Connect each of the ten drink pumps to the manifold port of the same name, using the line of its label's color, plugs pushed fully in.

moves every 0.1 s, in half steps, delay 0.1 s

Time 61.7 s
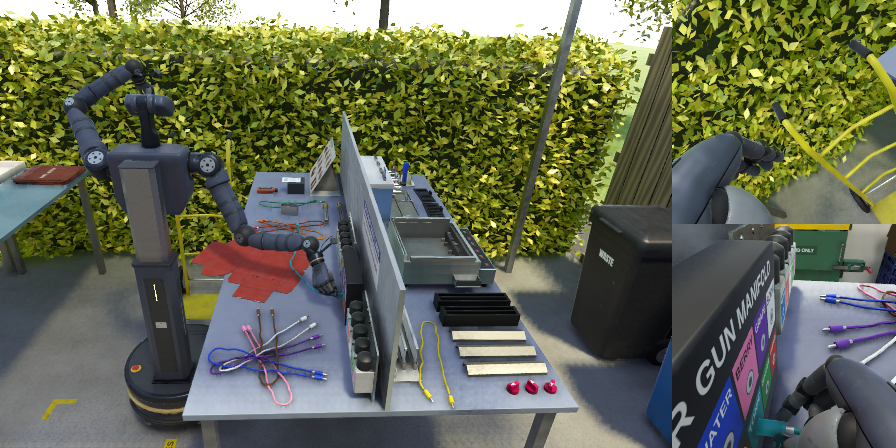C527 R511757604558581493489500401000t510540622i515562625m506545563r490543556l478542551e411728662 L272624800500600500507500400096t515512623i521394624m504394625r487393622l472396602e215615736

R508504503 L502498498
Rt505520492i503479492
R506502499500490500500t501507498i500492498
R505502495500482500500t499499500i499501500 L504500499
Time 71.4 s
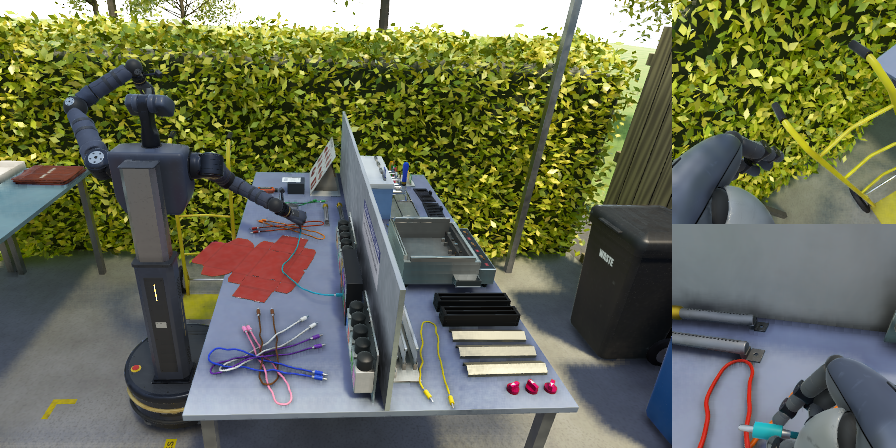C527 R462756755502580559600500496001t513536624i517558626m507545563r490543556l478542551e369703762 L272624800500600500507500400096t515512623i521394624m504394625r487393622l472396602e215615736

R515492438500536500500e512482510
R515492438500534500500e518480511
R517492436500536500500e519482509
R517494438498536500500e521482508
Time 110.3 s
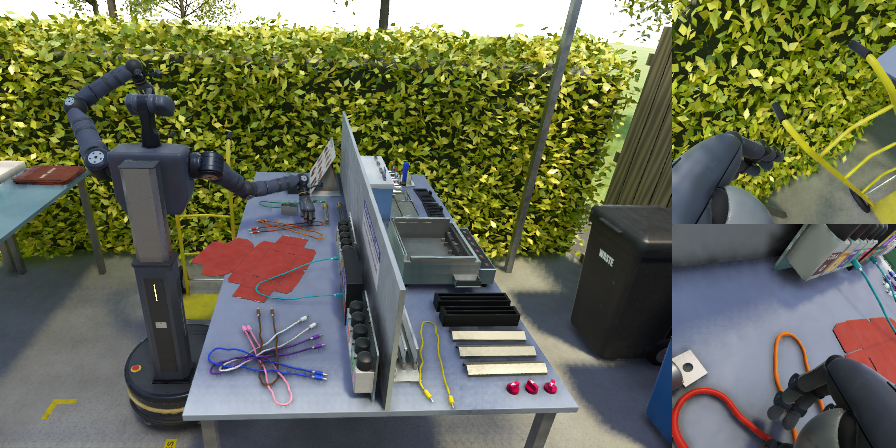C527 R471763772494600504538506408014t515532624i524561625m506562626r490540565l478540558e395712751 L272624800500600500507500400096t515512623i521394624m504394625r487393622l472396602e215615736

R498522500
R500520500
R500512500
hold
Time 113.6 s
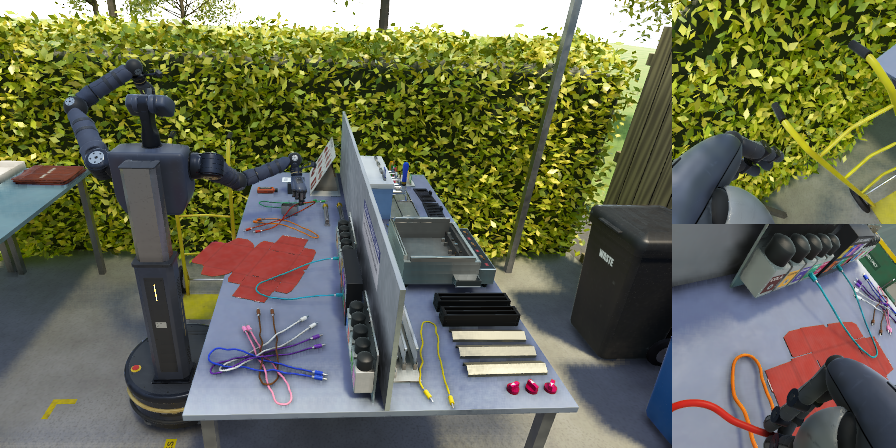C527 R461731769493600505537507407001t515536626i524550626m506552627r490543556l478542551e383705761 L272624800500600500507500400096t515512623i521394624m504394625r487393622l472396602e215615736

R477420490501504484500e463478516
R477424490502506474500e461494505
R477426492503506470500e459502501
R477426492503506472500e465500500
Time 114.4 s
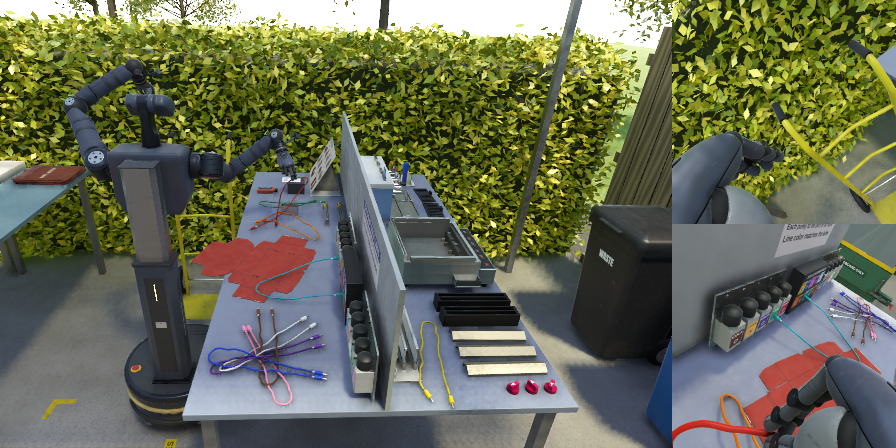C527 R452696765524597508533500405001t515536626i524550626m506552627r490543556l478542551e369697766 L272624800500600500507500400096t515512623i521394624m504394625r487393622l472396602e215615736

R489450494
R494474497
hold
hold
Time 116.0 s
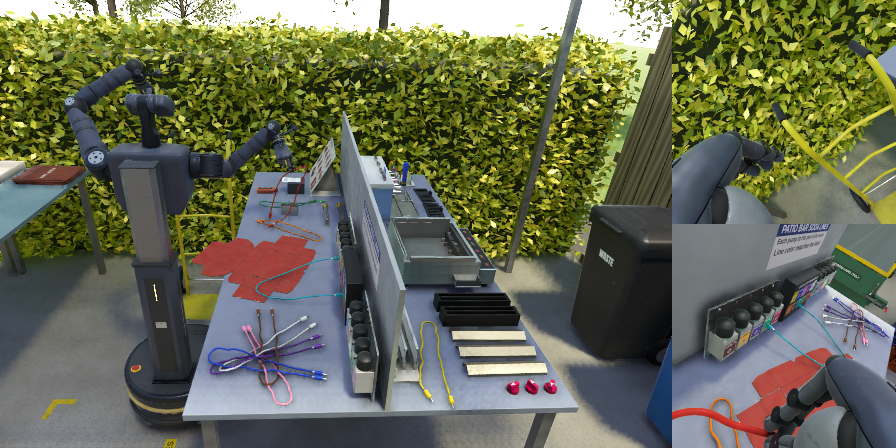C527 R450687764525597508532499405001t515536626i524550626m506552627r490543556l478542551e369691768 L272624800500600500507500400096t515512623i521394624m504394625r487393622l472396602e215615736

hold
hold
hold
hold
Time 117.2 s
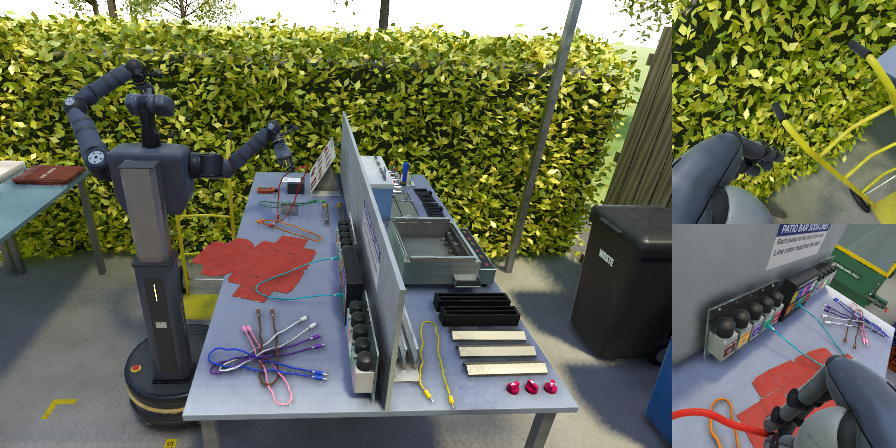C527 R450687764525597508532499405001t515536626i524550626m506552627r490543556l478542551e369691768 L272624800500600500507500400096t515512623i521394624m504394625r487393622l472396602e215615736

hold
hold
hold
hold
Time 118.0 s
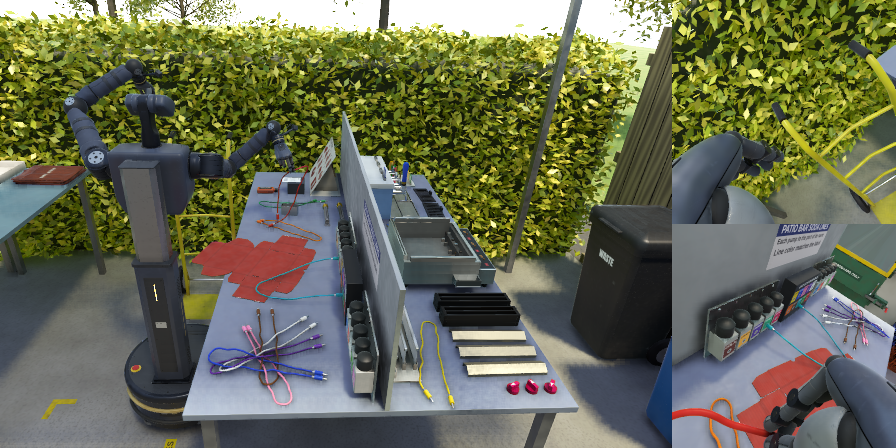C527 R450687764525597508532499405001t515536626i524550626m506552627r490543556l478542551e369691768 L272624800500600500507500400096t515512623i521394624m504394625r487393622l472396602e215615736

hold
hold
hold
hold
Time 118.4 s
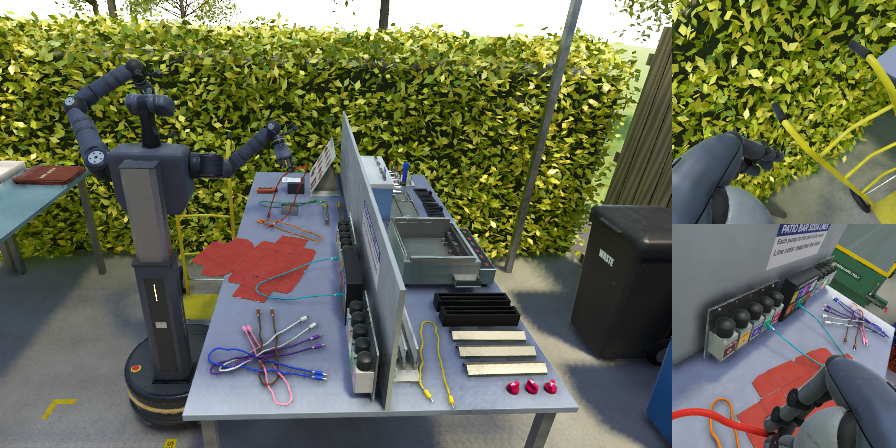C527 R450687764525597508532499405001t515536626i524550626m506552627r490543556l478542551e369691768 L272624800500600500507500400096t515512623i521394624m504394625r487393622l472396602e215615736

hold
hold
hold
hold
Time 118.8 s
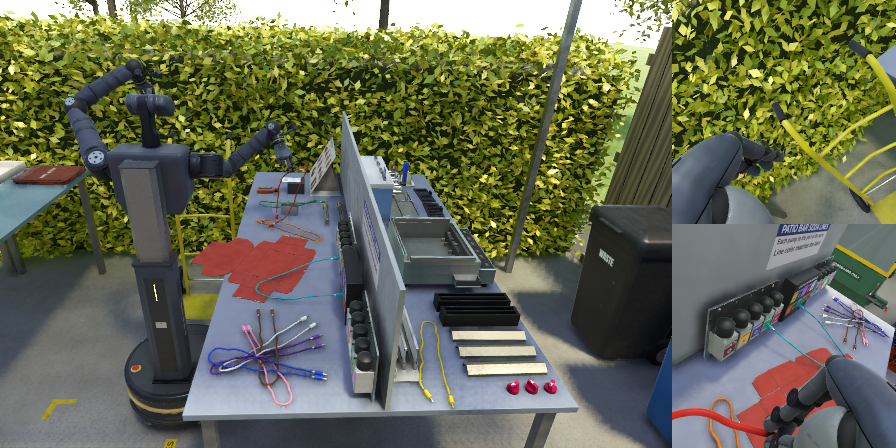C527 R450687764525597508532499405001t515536626i524550626m506552627r490543556l478542551e369691768 L272624800500600500507500400096t515512623i521394624m504394625r487393622l472396602e215615736

hold
hold
hold
hold
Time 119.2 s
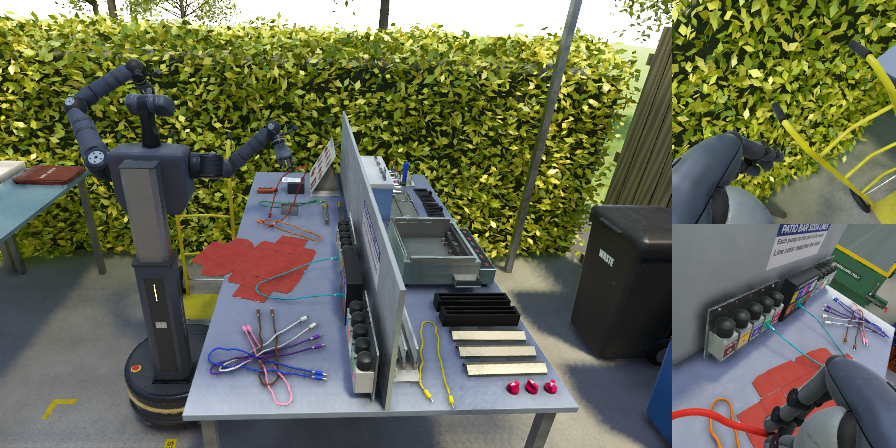C527 R450687764525597508532499405001t515536626i524550626m506552627r490543556l478542551e369691768 L272624800500600500507500400096t515512623i521394624m504394625r487393622l472396602e215615736

hold
hold
R500496498502500498500
R498474498505494493500
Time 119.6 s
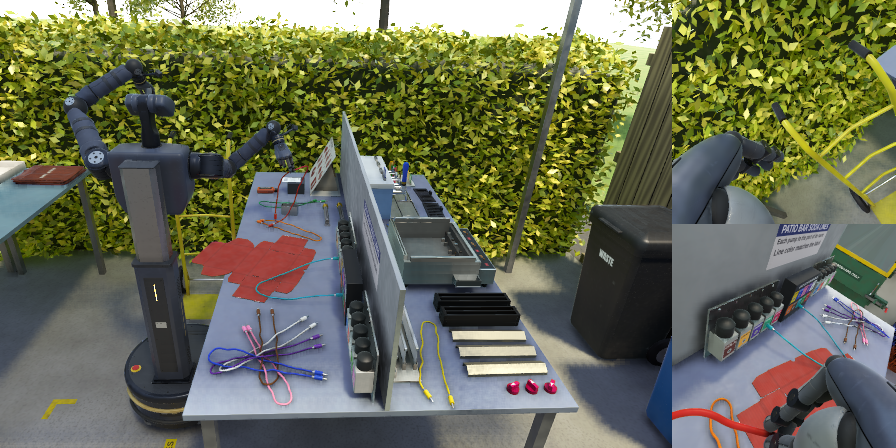C527 R450687764525597508532499405001t515536626i524550626m506552627r490543556l478542551e369691768 L272624800500600500507500400096t515512623i521394624m504394625r487393622l472396602e215615736

R496448497506488487500
R496428497509484481500e499486506
R497420495510480477500e499484506
R500422490512476478500e501480506
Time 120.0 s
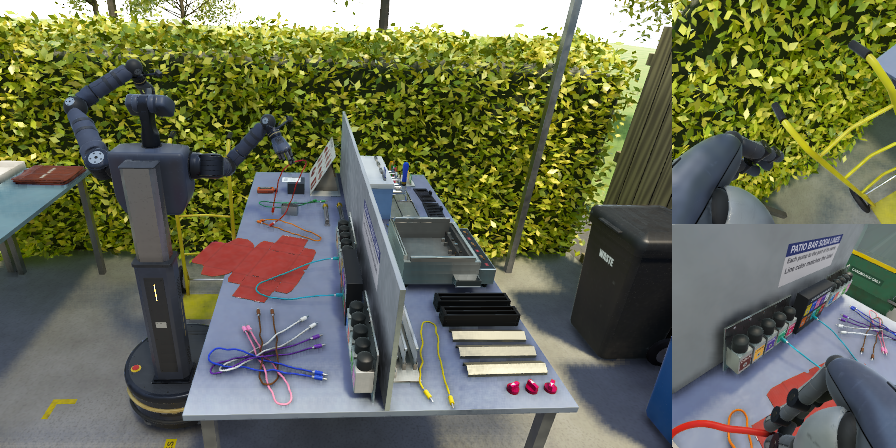C527 R450677764532593515540501408000t515536626i524550626m506552627r490543556l478542551e368689769 L272624800500600500507500400096t515512623i521394624m504394625r487393622l472396602e215615736

R502432488513474482500e509484506
R507442485513472484500e511484506
R509448483513472484500
R509454485513470486500
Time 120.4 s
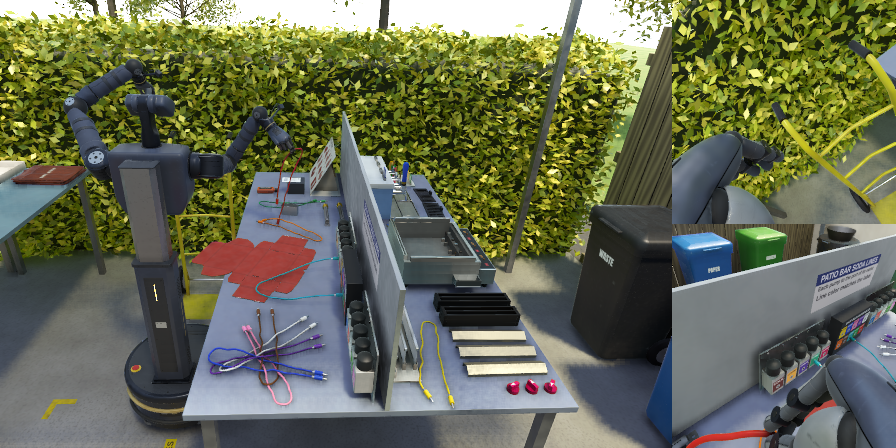C527 R451660762541585534560503420000t515536626i524550626m506552627r490543556l478542551e370685770 L272624800500600500507500400096t515512623i521394624m504394625r487393622l472396602e215615736

R509458483512470488500
R509458481512470488500
R511458484515470486500
R511460484515472486500
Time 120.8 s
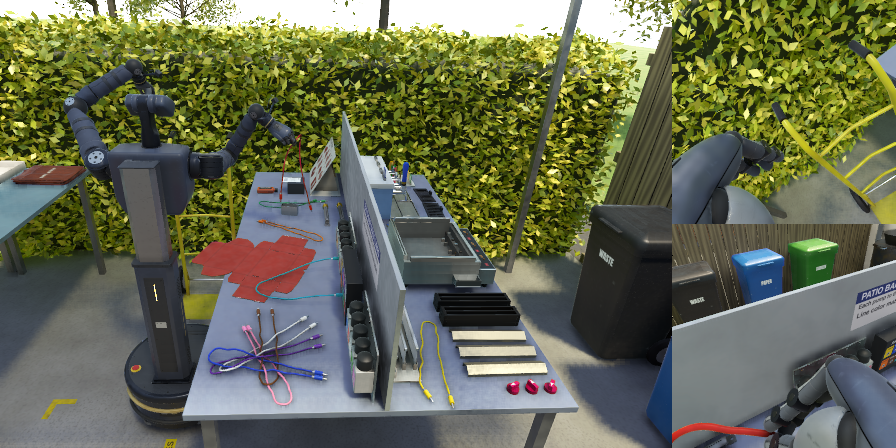C527 R453650759539577551577503436000t515536626i524550626m506552627r490543556l478542551e371677772 L272624800500600500507500400096t515512623i521394624m504394625r487393622l472396602e215615736

R511462484512472488500
R509466485510474490500
R506472487508480491500
R503484492505490495500
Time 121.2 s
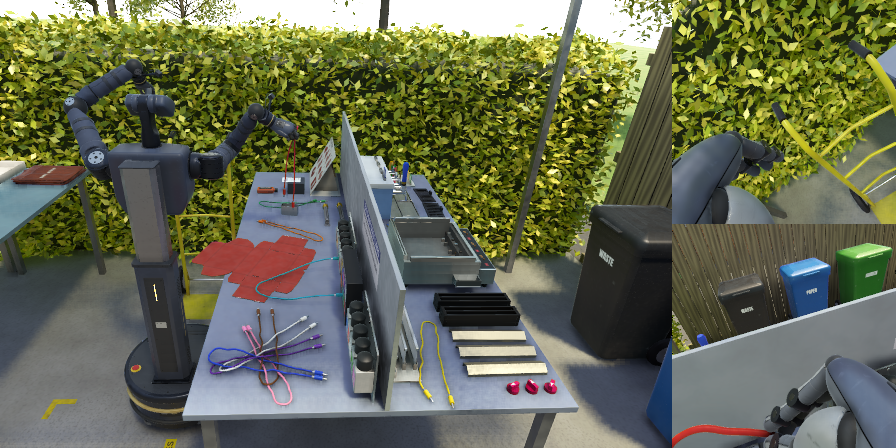C527 R455642756533568565589501454000t515536626i524550626m506552627r490543556l478542551e374666774 L272624800500600500507500400096t515512623i521394624m504394625r487393622l472396602e215615736

hold
hold
hold
hold
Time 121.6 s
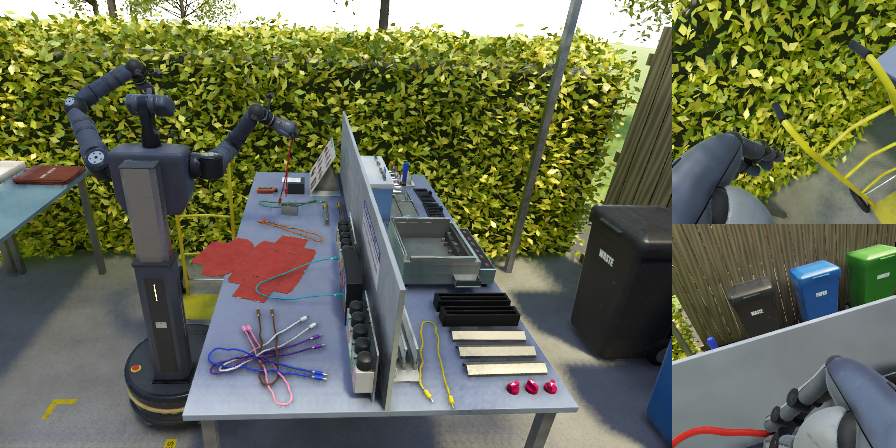C527 R456640756533567567590500456000t515536626i524550626m506552627r490543556l478542551e376663774 L272624800500600500507500400096t515512623i521394624m504394625r487393622l472396602e215615736

hold
hold
hold
hold
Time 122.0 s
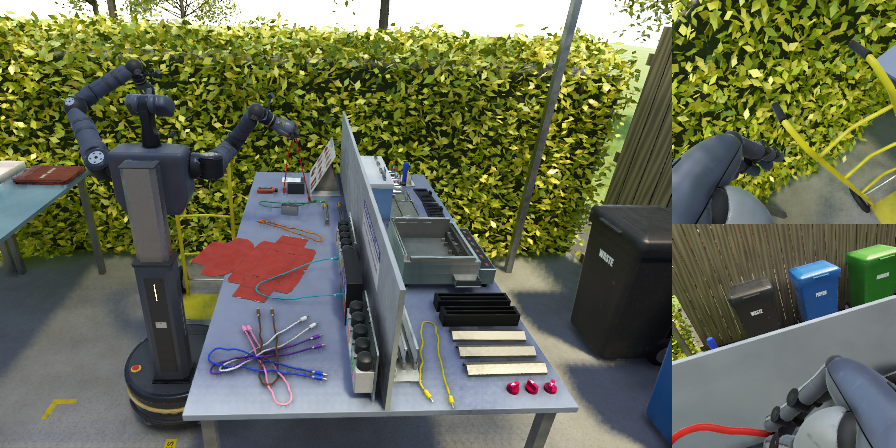C527 R456640756533567567590500456000t515536626i524550626m506552627r490543556l478542551e375663774 L272624800500600500507500400096t515512623i521394624m504394625r487393622l472396602e215615736

hold
hold
B495500500
B487500500
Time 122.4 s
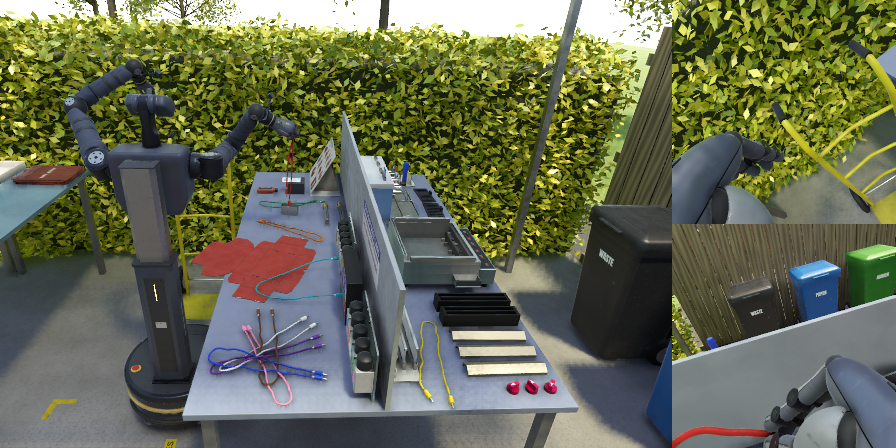C527 R456640756533567567590500456000t515536626i524550626m506552627r490543556l478542551e375663774 L272624800500600500507500400096t515512623i521394624m504394625r487393622l472396602e215615736

B477500500
B468500500
B459500499
B452500499
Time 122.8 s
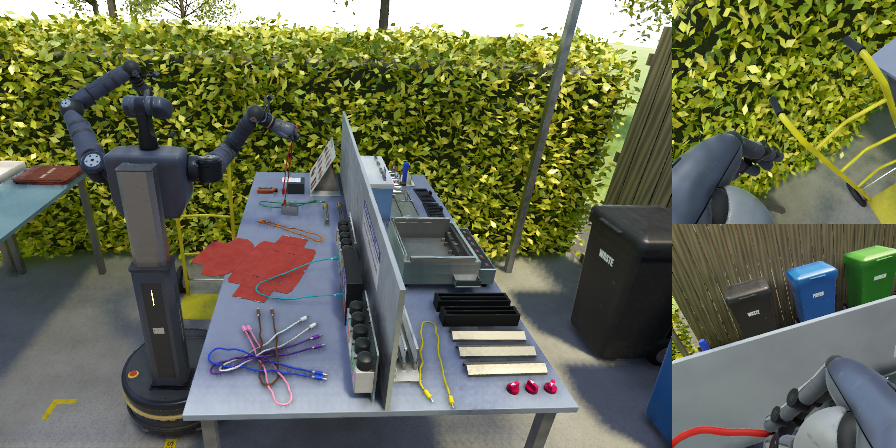C527 R456641745533567567590500456000t515536626i524550626m506552627r490543556l478542551e376663764 L273624789500600500507500400096t515512623i521394624m504394625r487393622l472396602e216615727

B446500499
B441500499
B437500499
B434500500
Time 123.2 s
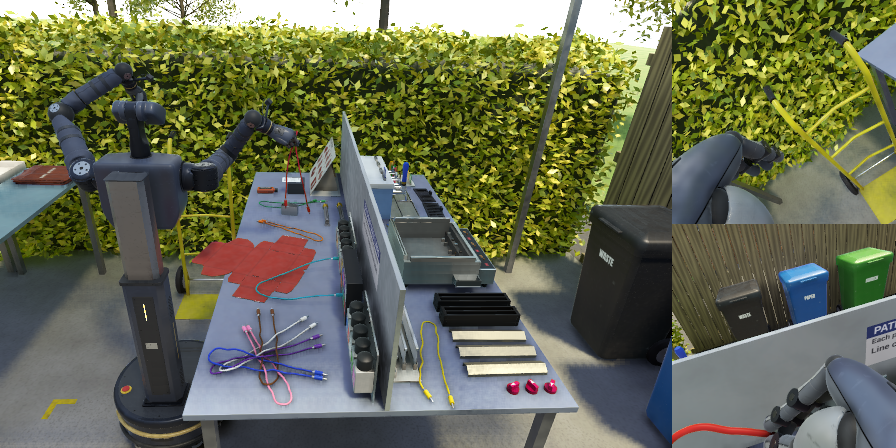C527 R458641720533567567590500456000t515536626i524550626m506552627r490543556l478542551e378663741 L275624764500600500507500400096t515512623i521394624m504394625r487393622l472396602e217615703

B433500500
B433500500
B435500500
B438500500
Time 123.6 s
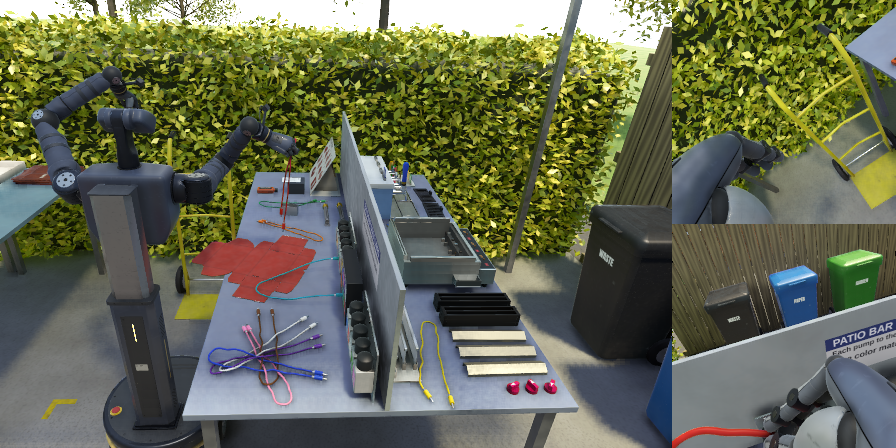C527 R460640693533567567590500456000t515536626i524550626m506552627r490543556l478542551e380663711 L277624737500600500506500400096t515512623i521394624m504394625r487393622l472396602e219615674

B442500499
B446500499
B453500500
B461500500
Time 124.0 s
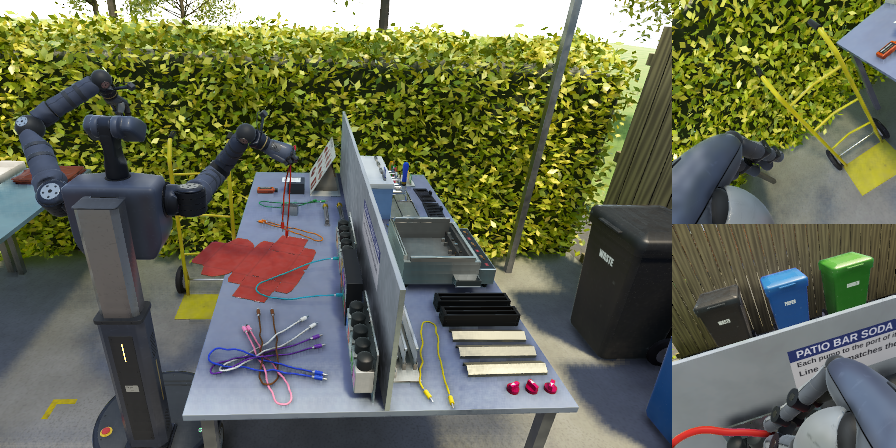C527 R462640663533567567590500456000t515536626i524550626m506552627r490543556l478542551e382663685 L279624708500600500506500400096t515512623i521394624m504394625r487393622l472396602e221615648

B469500500
B477500500
B487500500
hold
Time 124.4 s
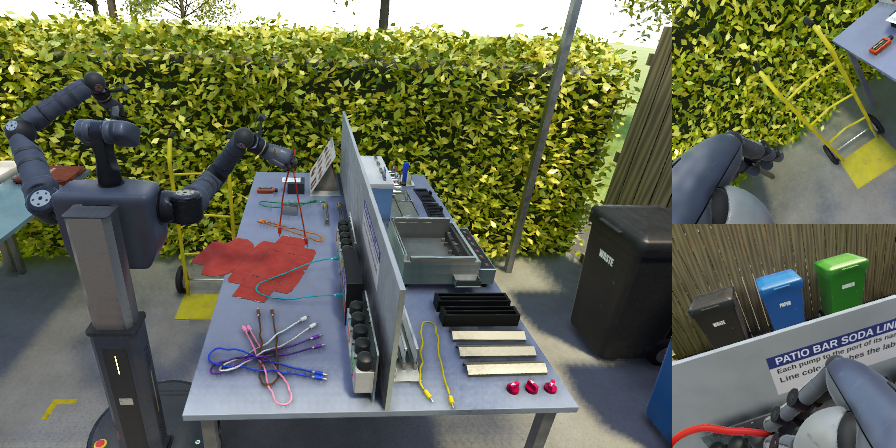C527 R463640650533567567590500456000t515536626i524550626m506552627r490543556l478542551e383663670 L280624695500600500506500400096t515512623i521394624m504394625r487393622l472396602e222615633

hold
B500500500
hold
R509500485500494500500
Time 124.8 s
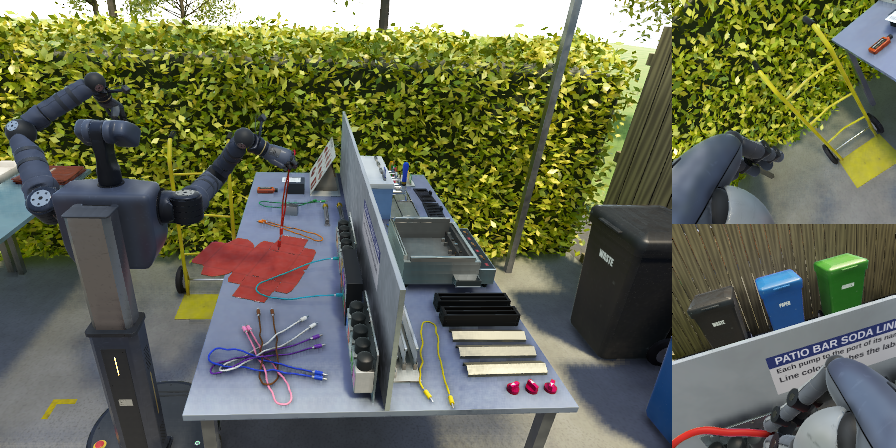C527 R463641651533567567590500456000t515536626i524550626m506552627r490543556l478542551e383663669 L280624696500600500506500400096t515512623i521394624m504394625r487393622l472396602e222615632

R521504471500484500500
R535508463500474500500
R544512459498468500500e566426483
R546512455498464500500e561404476
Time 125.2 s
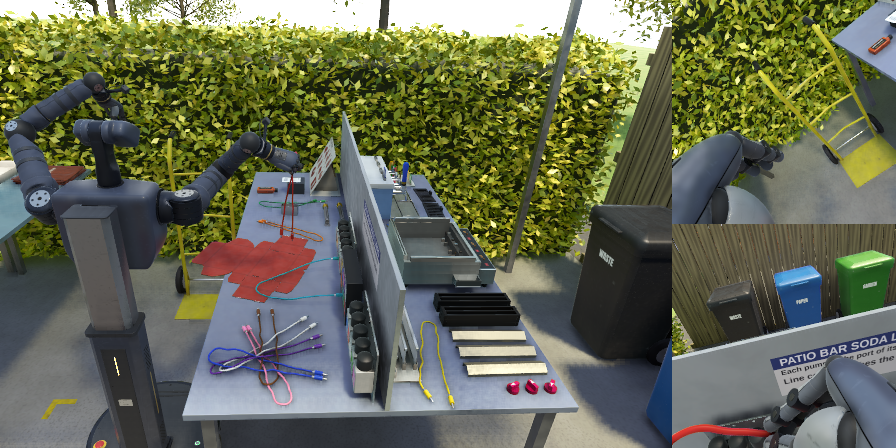C527 R468642645523567571595500469000t515536626i524550626m506552627r490543556l478542551e390656668 L280624695500600500506500400096t515512623i521394624m504394625r487393622l472396602e222615632

R545510453498464500500e555390465
R543510453498464500500e555390453
R543510453498464500500e559396439
R545512453496466499500e561406429
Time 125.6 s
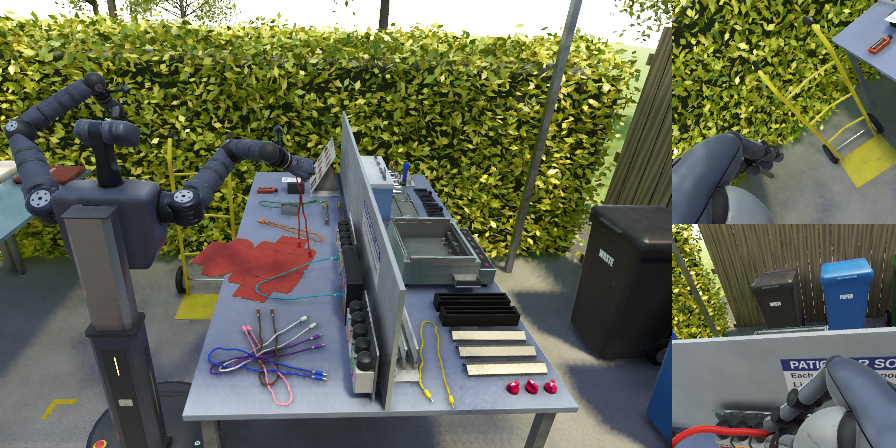C527 R477644635502568573600500497000t515536626i524550626m506552627r490543556l478542551e403634660 L280624695500600500506500400096t515512623i521394624m504394625r487393622l472396602e222615632

R546512455496466499500e560416421
R546510457498464500500e560426413
R544510457498464500500e559438407
R544510455498466498500e556450402
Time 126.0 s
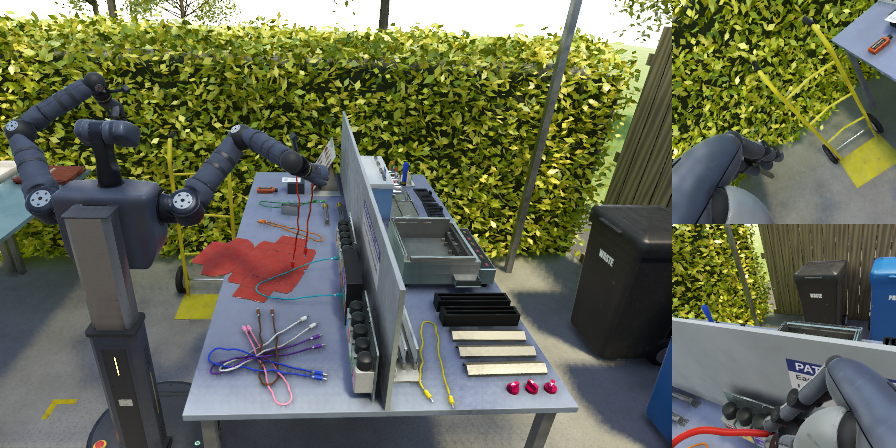C527 R487647626482569570597500525000t515536626i524550626m506552627r490543556l478542551e417614643 L280624695500600500506500400096t515512623i521394624m504394625r487393622l472396602e222615632

R544512457498466498500e554462400
R541520461498466500500e558488411
R538530466498466500500e563516428
R528542477498472500500
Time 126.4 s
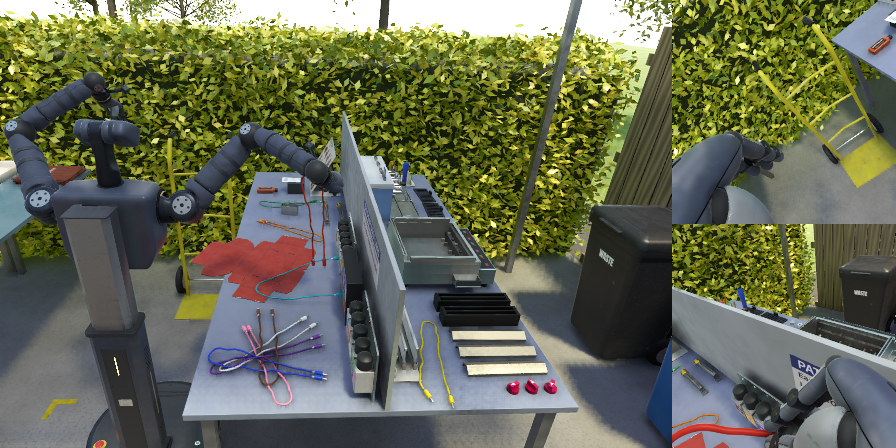C527 R495650617466570563588500547000t515536626i524550626m506552627r490543556l478542551e431607621 L280624695500600500506500400096t515512623i521394624m504394625r487393622l472396602e222615632

R514550488500480500500
R502552498500486500500
R495552503500488498500
R487554506498488498500
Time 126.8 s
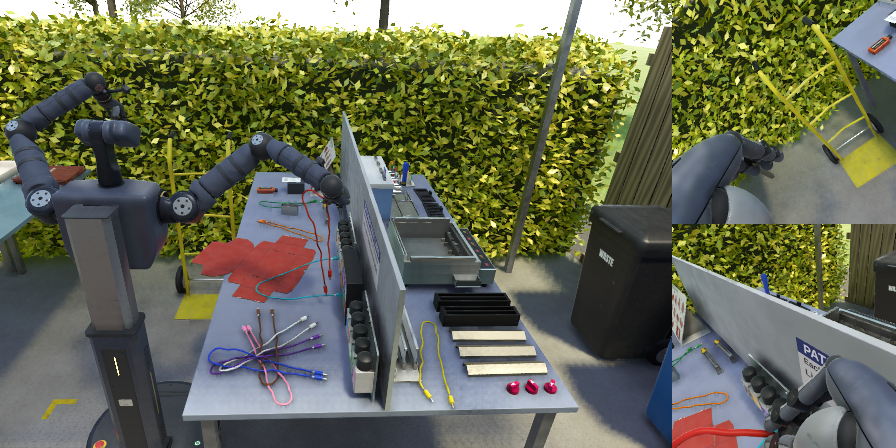C527 R498662614455571555578500563000t515536626i524550626m506552627r490543556l478542551e440613614 L280624695500600500506500400096t515512623i521394624m504394625r487393622l472396602e222615632

R478558510498490498500
R469558517498492498500
R460556519498492498500e490502521
R453554522496492497500e488498522
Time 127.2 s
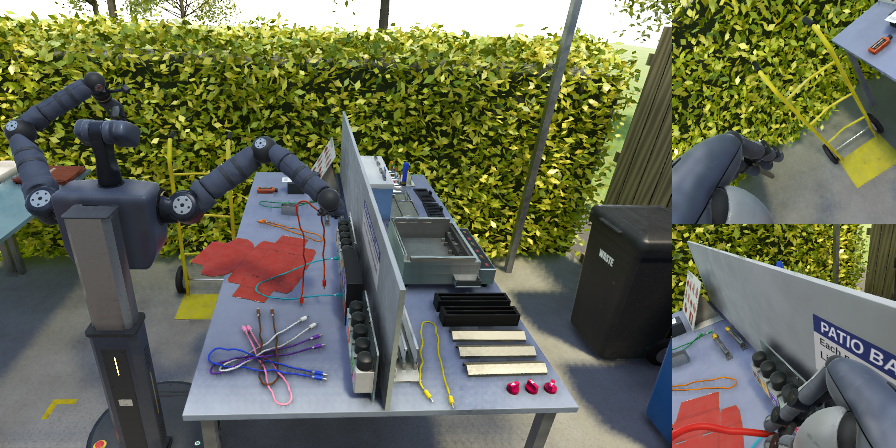C527 R493676616452572551573499569000t515536626i524550626m506552627r490543556l478542551e442617617 L280624695500600500506500400096t515512623i521394624m504394625r487393622l472396602e222615632

R451554522496492497500
R451554522496492497500
R453556522496492497500
R451558524496492497500
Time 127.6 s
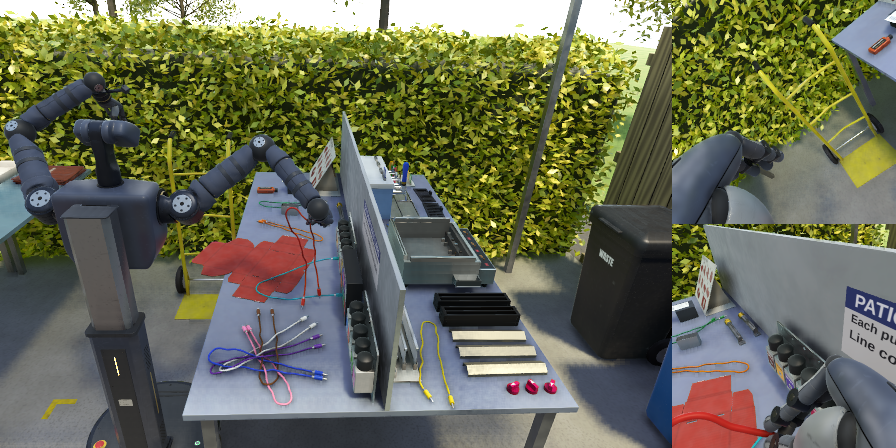C527 R483686621451574547569499573000t515536626i524550626m506552627r490543556l478542551e439617622 L280624695500600500506500400096t515512623i521394624m504394625r487393622l472396602e222615632

R445558527496492497500
R438558530497494495500
R436558529495496495500
R436558529495496495500
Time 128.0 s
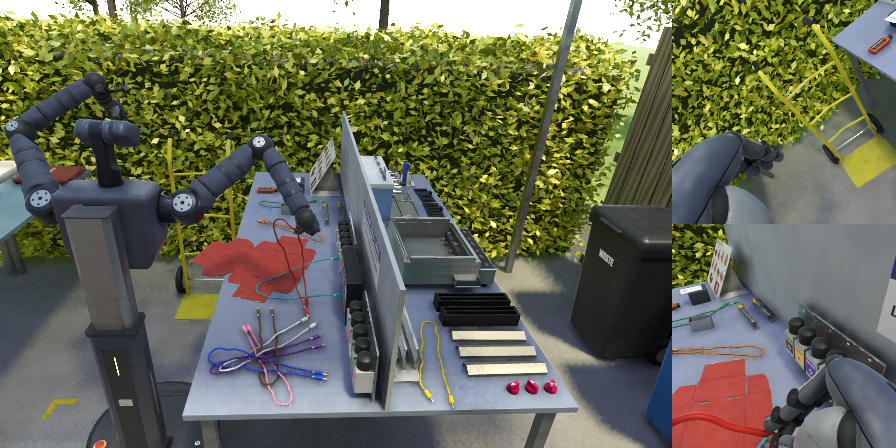C527 R469702627451576542564499576000t515536626i524550626m506552627r490543556l478542551e436619628 L280624695500600500506500400096t515512623i521394624m504394625r487393622l472396602e222615632

R436560529495494495500
R436560529495494495500
R436558529495496495500e492504513
R436560529495496495500
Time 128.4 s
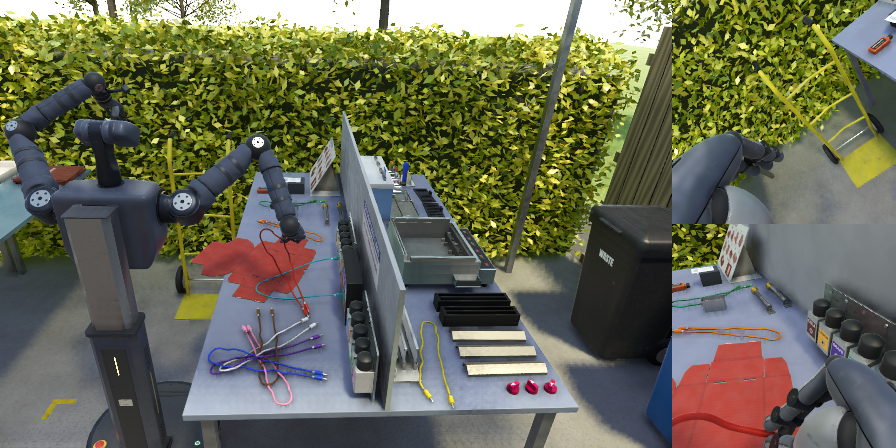C527 R455715634453580537561500579000t515536626i524550626m506552627r490543556l478542551e433620633 L280624695500600500506500400096t515512623i521394624m504394625r487393622l472396602e222615632

R438560530495494493500
R445562527494492489500
R451566524492492486500
R453568522490492486500
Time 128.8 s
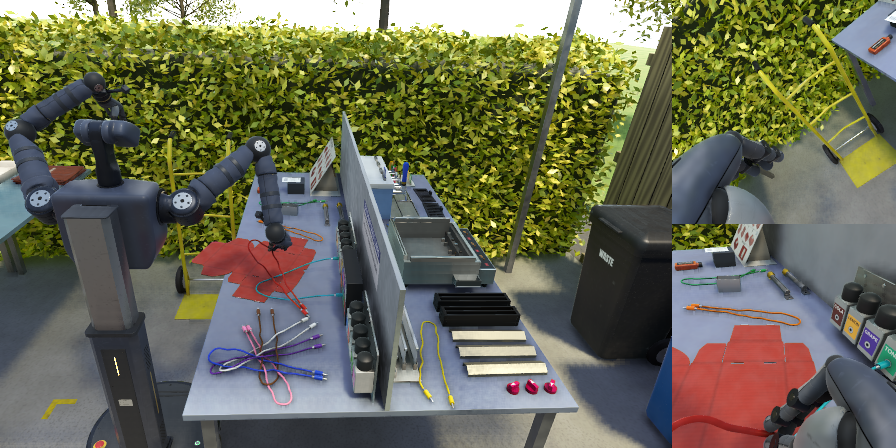C527 R441730640457585531557499582000t515536626i524550626m506552627r490543556l478542551e433623636 L280624695500600500506500400096t515512623i521394624m504394625r487393622l472396602e222615632

R456568521491492484500
R458568521491492484500e495546532
R456568521491490484500e490550537
R462554518492492486500
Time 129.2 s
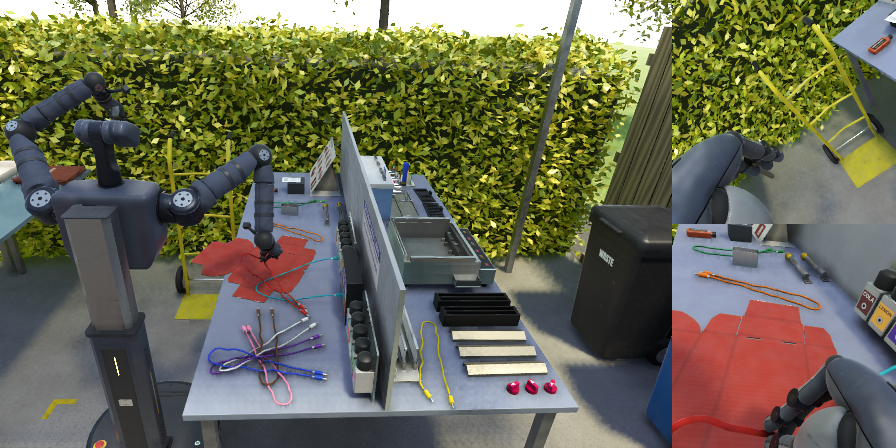C527 R432746644465591522552499585000t515536626i524550626m506552627r490543556l478542551e433632641 L280624695500600500506500400096t515512623i521394624m504394625r487393622l472396602e222615632

R476536512493496491500
R483528507495496493500
R484526507497496493500
R490522508497498493500e441546561
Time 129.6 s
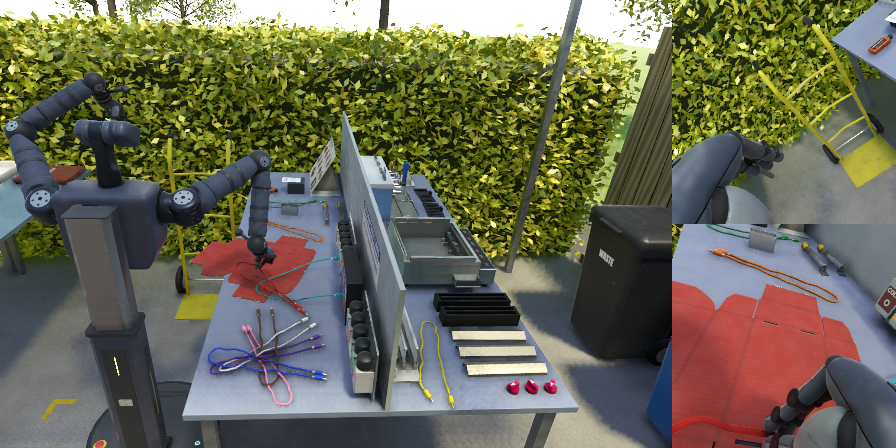C527 R426754646471594517548499588000t515536626i524550626m506552627r490543556l478542551e431639646 L280624695500600500506500400096t515512623i521394624m504394625r487393622l472396602e222615632

R484528509495496493500e370584607
R469544515493494491500e330620604
R467542515495494491500e359602563 Le500502500
R481520507e433546523
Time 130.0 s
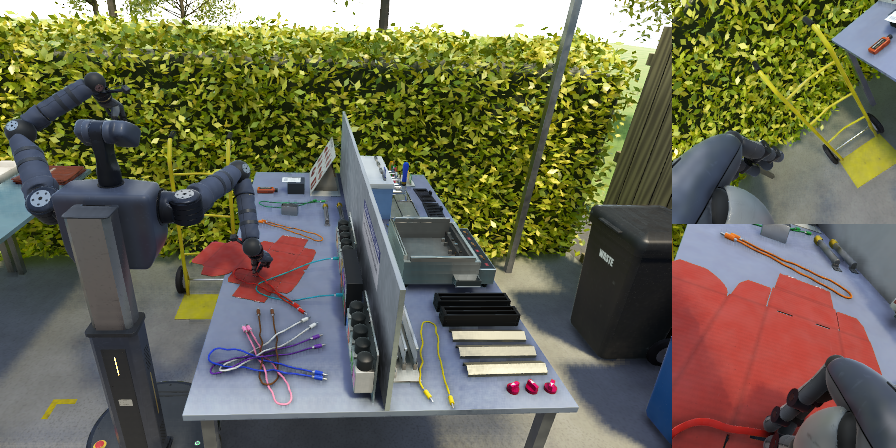C527 R422762649476596512545500589000t515536626i524550626m506552627r490543556l478542551e407656664 L280624696500600500506500400096t515512623i521394624m504394625r487393622l472396602e222615632

R498504500e483510505
hold
hold
hold
